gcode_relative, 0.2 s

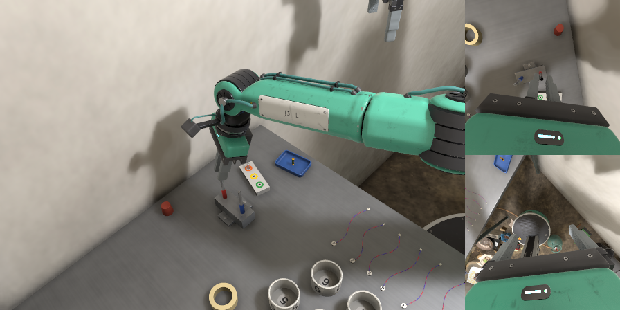R 436 -249 300, 0 0 -100, 0 -100 0, 110. L 824 -31 123, 29 6 -96, 23 -97 1, 16. Camera 765 568 818, 3 -68 -73, -99 7 -11

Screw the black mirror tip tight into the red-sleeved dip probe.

T1 G91 G1 X0.0 Y-0.1 Z0.0
T2 G91 G1 X0.6 Y-0.8 Z-0.6 A0.1 B0.0 C12.5 S15.5
